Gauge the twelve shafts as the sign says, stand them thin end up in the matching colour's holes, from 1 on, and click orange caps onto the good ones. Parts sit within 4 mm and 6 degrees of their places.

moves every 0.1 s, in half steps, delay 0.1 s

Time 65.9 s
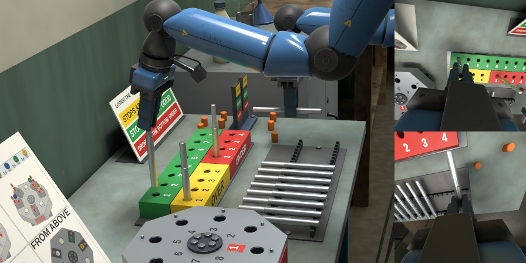C521 R549640637498600496532504595014e627587616 L466619563476596511541500591011e554578528

R486450596506500498500
R482458597
R477468594504500499500
R469480591504500499500
R465492584
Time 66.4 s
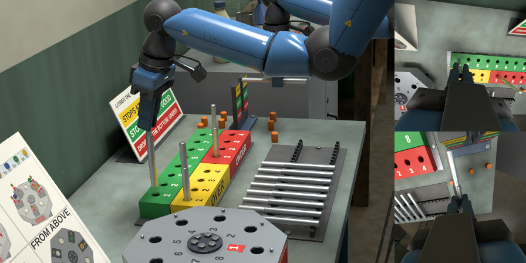C521 R543632660500600499532501595014e612587622 L466619563476596511541500591011e554578528

R470498563
R479500539
R491500516503500501500
R497498505
hold
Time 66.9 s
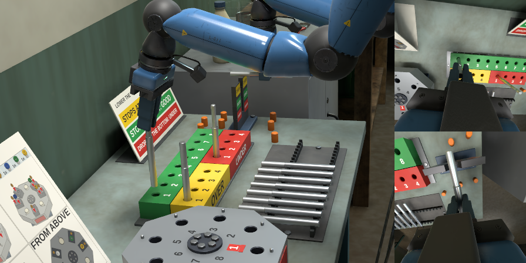C521 R539633670500600500532500595014e605587627 L466619563476596511541500591011e554578529

hold
hold
R500506500 L502502499
R500514500 L501508497
R501524497 L503516497
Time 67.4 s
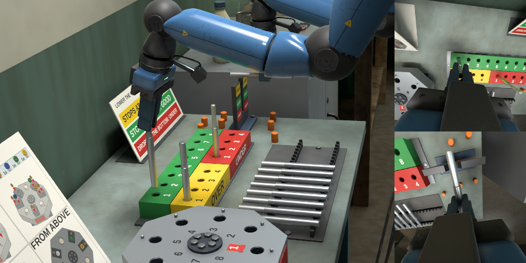C521 R538634670500600500532500595014e605587627 L466620563476596511541500591011e554578528

R499532498502500499500 L503520497
R500534500 L503524497
R500532500 L502524499
R502534499 L502530499
R500534500 L502534499
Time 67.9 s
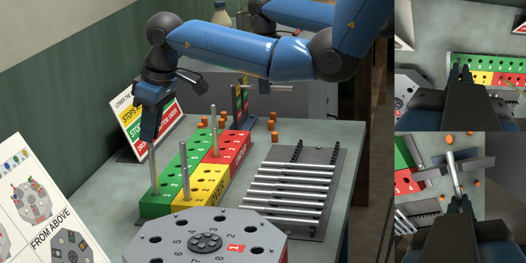C521 R538644670500600500532500595014e605587626 L467627563476596511541500591011e556578528

R500532500 L502532499
R500528500 L502526499
R502518499 L500516500
R502508499 L500506500
L502500499
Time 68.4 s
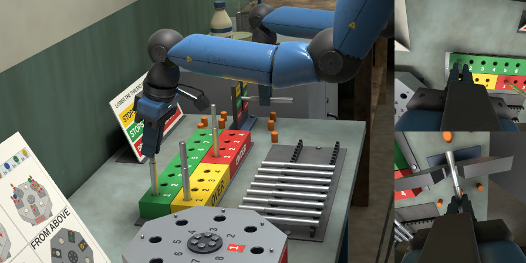C521 R538650670499600501532499595014e605587626 L467634563476596511541500591011e556578528

R502502499
hold
hold
R502490499 L500500500500500500516
R502474499
R498450501
